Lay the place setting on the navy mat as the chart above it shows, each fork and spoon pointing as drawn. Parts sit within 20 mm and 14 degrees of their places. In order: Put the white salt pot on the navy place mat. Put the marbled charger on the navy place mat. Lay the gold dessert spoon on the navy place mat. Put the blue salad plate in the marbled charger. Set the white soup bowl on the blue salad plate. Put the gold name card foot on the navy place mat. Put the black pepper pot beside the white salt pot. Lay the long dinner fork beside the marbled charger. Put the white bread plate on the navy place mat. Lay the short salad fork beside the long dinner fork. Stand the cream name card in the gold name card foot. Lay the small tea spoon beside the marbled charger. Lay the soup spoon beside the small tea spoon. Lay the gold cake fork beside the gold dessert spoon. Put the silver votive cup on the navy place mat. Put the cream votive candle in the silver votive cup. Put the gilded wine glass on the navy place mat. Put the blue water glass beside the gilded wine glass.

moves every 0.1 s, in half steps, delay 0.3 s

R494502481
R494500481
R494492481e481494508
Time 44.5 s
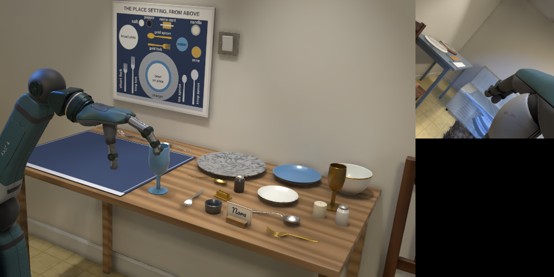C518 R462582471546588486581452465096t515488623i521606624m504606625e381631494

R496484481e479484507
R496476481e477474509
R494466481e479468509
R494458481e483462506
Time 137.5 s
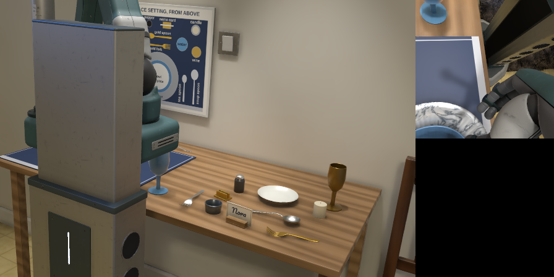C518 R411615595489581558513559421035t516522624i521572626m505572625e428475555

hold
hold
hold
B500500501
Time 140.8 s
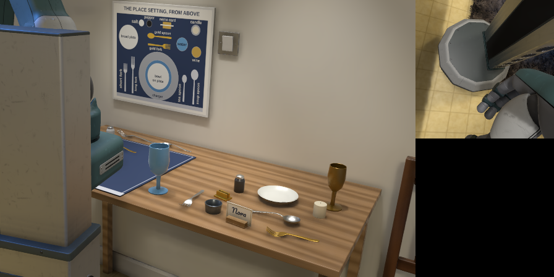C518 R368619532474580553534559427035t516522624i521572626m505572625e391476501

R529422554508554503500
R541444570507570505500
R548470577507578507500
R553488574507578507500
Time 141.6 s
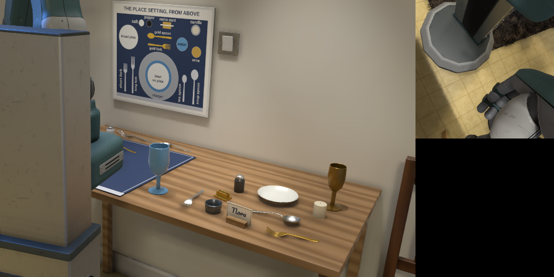C518 R382597552509577564478564426035t516522624i521572626m505572625e411468494

R572502552509578509500
R574502550509578511500
R577502546511576511500
R581502543511576511500
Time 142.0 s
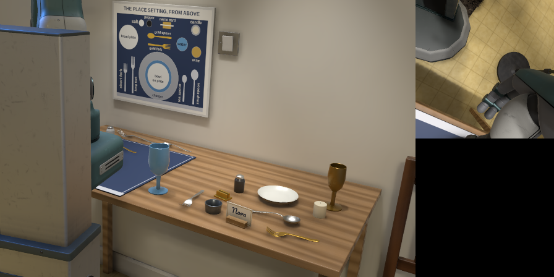C518 R400597568542576550433563461035t516522624i521572626m505572625e415469500

R586502537510578513500
R590502534510578513500
R595502531512576514500
R599500527514576514500
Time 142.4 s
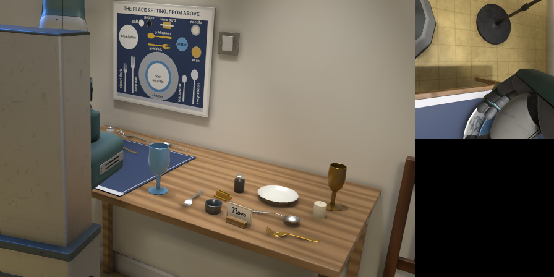C518 R416597577555578529418557503035t516522624i521572626m505572625e419470504

R604500520514576514500
R609502514514576514500
R614502509516576514500
R619502501518574514500
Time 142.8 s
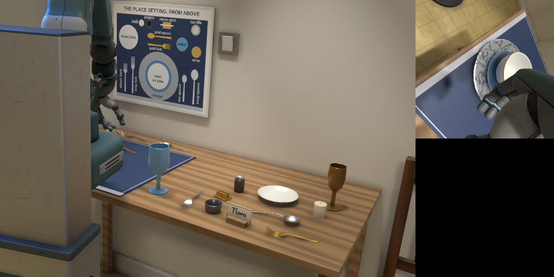C518 R436597583555583503429546553035t516522624i521572626m505572625e425471507

R626504492518574514500
R631508485520574515500
R636518476520574515500
R640526466522574515500
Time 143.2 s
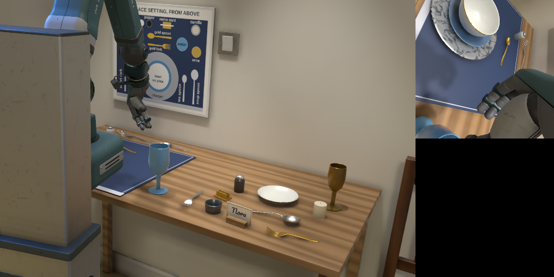C518 R459597585541590484466531589035t516522624i521572626m505572625e433473509

R639536456522572513500
R636550447525568511500
R624568444525562509500
R610586442523558509500
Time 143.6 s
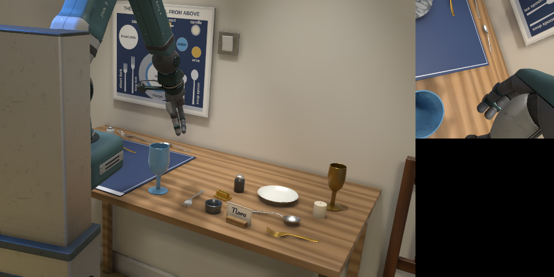C518 R489601581517597481524514596035t516522624i521572626m505572625e447477511

R588604447517544506500
R562614456514528502500
R536596468508514501500
R519570478
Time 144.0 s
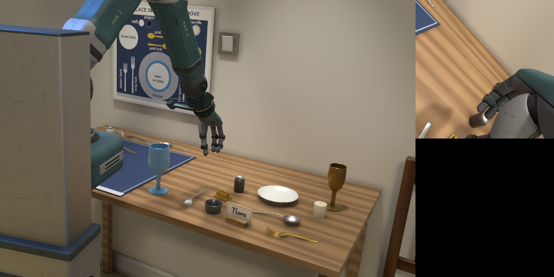C518 R511616573503600493564504577035t516522624i521572626m505572625e464488517

R510538483
hold
hold
hold
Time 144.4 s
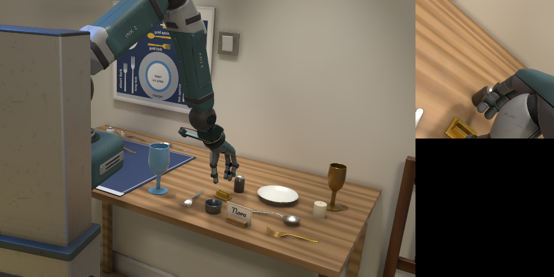C518 R517633570501600497571501570035t516522624i521572626m505572625e472498521

hold
hold
R510502487
R512502485
R512502485500500500500
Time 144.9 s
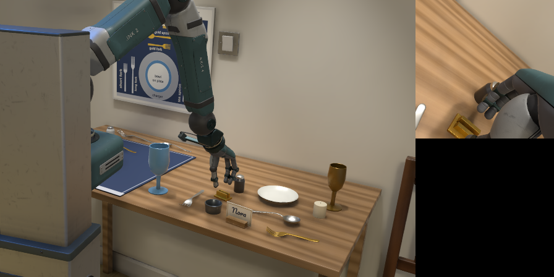C518 R517634569502600497571501570035t516522624i521572626m505572625e473499522

R512500485
R510500485
hold
R508502489
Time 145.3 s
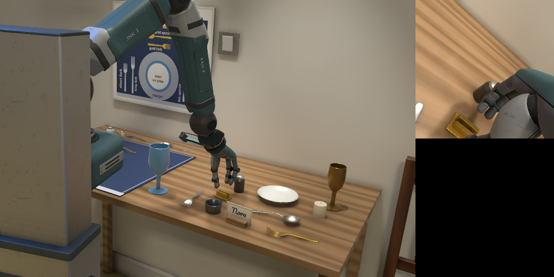C518 R518634569502600497571501570035t516522624i521572626m505572625e474499522

hold
R507510491500498500500
R509528495498494498500
R510542499498492498500
R511542495
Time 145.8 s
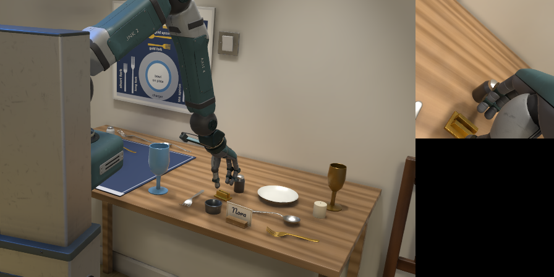C518 R518634568502600497571501570035t516522624i521572626m505572625e474499522

R507528491
R508512489
R508504489
hold
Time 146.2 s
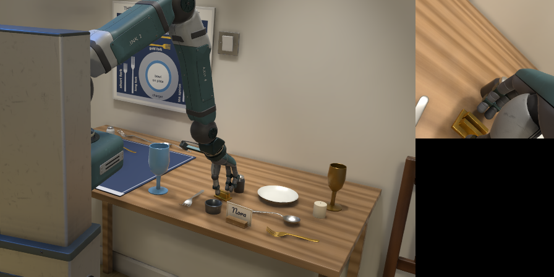C518 R519642570503600495569501573035t516522624i521572626m505572625e477506525

hold
Rt500504500i501494500m499495500
R506500489
Ri500494500m500495500
Rt499503500i500494500m500495500
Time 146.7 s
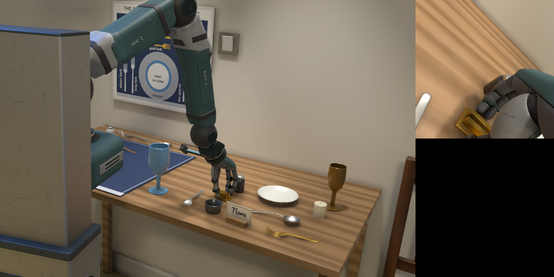C518 R519643570504600495569501573035t516522624i521572626m505572625e477506525

Rt499503500i500494500m500495500
Rt500503500i500494499m500495500
Rt500504500i500494499m500495500
Rt500504500i500494500m500495500
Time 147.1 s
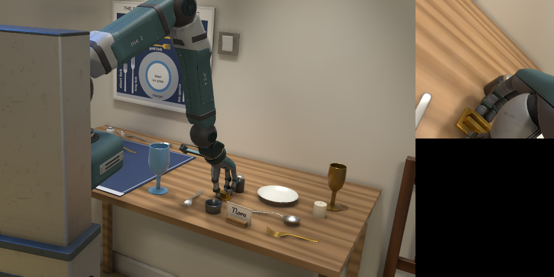C518 R518643570504600495569501573024t515526624i521564626m504566625e477506525

Rt500499500i500501500m500495500
Rt500501500i500499500m500499500
Rt500506499i499496499
Rt501509498i499494498m500499499
